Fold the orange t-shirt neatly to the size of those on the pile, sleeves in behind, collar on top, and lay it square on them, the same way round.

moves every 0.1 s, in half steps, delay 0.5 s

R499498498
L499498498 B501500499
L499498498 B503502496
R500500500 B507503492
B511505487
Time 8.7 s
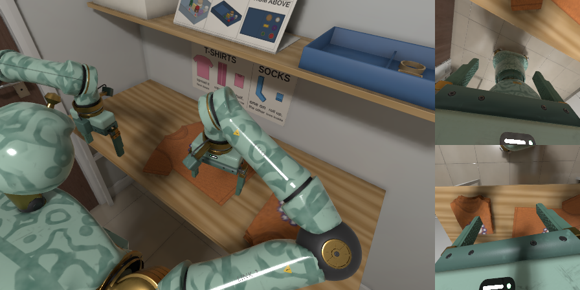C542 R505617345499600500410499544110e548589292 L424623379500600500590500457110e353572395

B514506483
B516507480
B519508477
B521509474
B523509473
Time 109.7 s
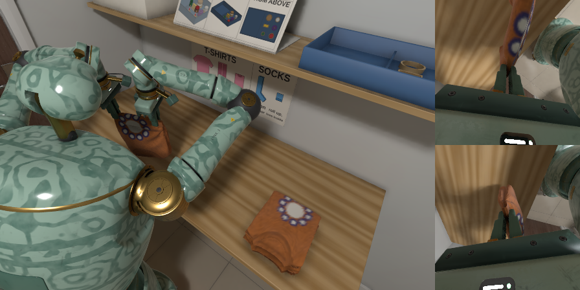C542 R454622410500598519474518405008e524587388 L420622419509598515476517404007e352589440

hold
hold
hold
L499498498
hold
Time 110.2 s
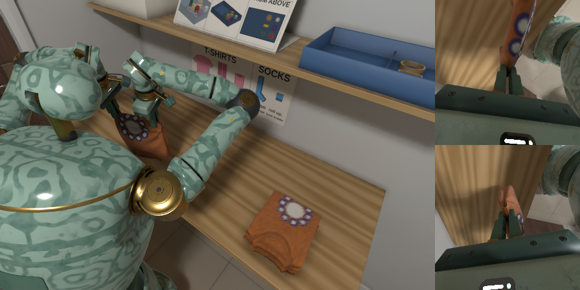C542 R454623409500598518472517406008e523587388 L420623419510598515473518405007e352589440

hold
hold
hold
hold
hold
B500499500
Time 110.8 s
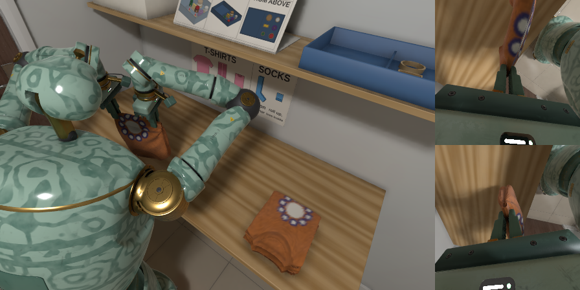C542 R454623409500598518472517406008e523587388 L420622419510598515473518405007e352589440

B498496498
B495490494
B491484491
B489478488
B486473485
B483468482
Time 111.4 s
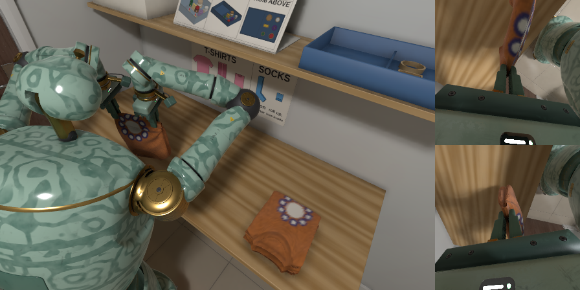C542 R454623409500598518472517406008e524587388 L421622419510598515473518405007e353589440

B481463480
B479459478
B476455476
B475452474
B473449472
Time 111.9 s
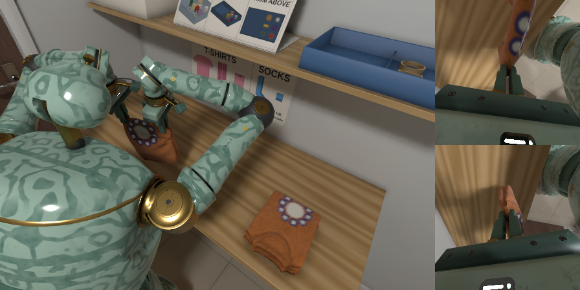C542 R466623399501598518468517407008e537587373 L433623410511598515470517406007e368589433

B472448471
B472447471
B472447471
B471447471
B472448471
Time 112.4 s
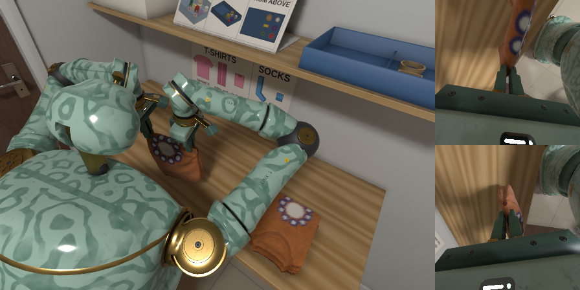C542 R491622376502598518460517410008e560587342 L459622390512598514462518409007e397589417

B473449472
B475451474
B476454475
B478458477
B480462479
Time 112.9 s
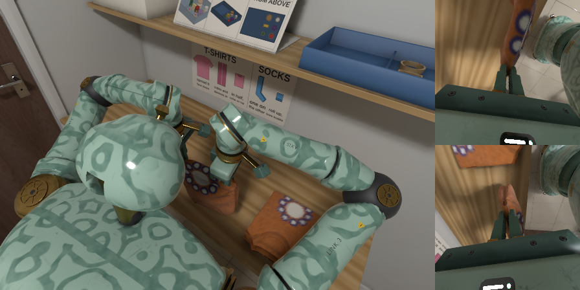C542 R518623344504598517451517415008e583587304 L488622362513598513452517414007e429589395

B483467482
B485471484
B488476487
B491482490
B494488494
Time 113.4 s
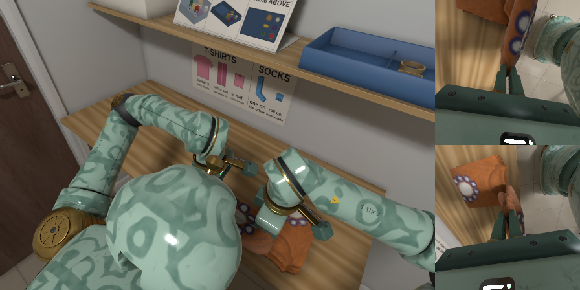C542 R541622313506598517443517420008e600587270 L512622333514598512444518419007e454589375

B497494497
hold
hold
hold
hold
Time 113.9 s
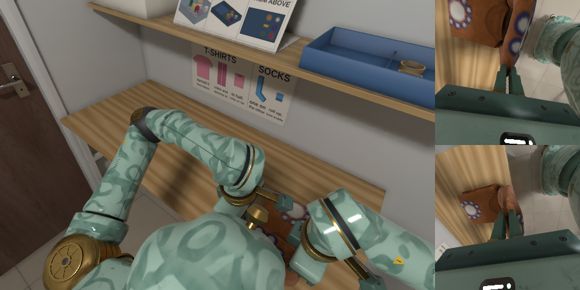C542 R549623299506598517439517422008e607587253 L522622320515598511441518421007e466589364

hold
hold
hold
hold
hold
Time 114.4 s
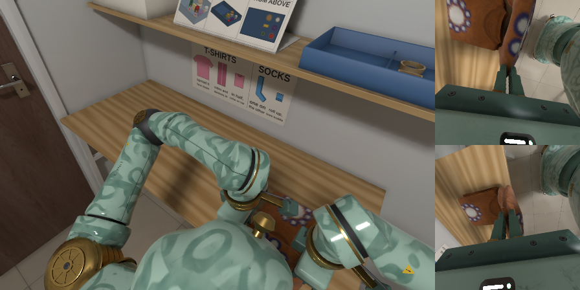C542 R550623298506598516439517423008e607587253 L522622319515598511441518422007e466589364

hold
hold
hold
hold
hold
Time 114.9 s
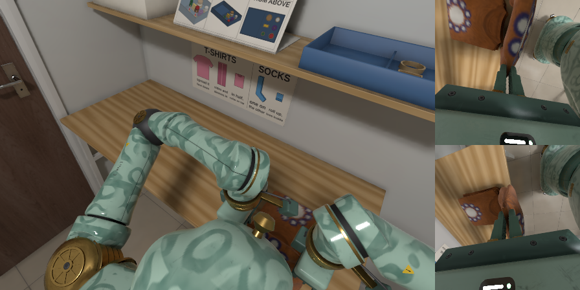C542 R550623298506598516439517422008e607587253 L522622319515598511441518422007e466589364

hold
R504502505 L502502506
R507504513 L506504511
R510506516 L510506516
R510506518 L510506518500498500500
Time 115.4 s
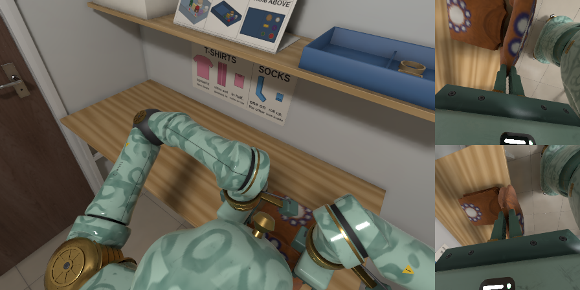C542 R550623298506598516439517422008e607587253 L522622319515598511441518422007e466589364

R513506519502500499500 L511506519
R514506521 L512506521
R516506522500498500500 L514506523
R517506524 L515506524
R517504526 L517506526
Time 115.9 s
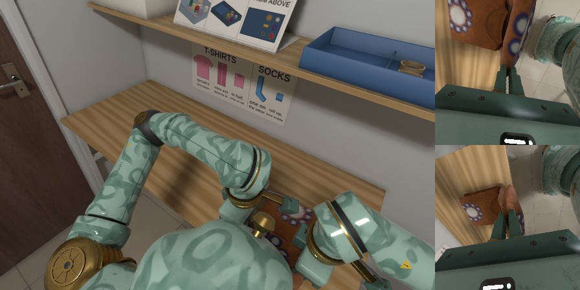C542 R551624301506598516439517422008e607588253 L524624322515598511441517421007e466591364

R519504525 L517504526
R520502527 L520504527501500502500
R523502528498500501500 L521502529499500503500e504500499
R523502530496500501500 L523502530497500503500
R524502532496500501500 L524502532
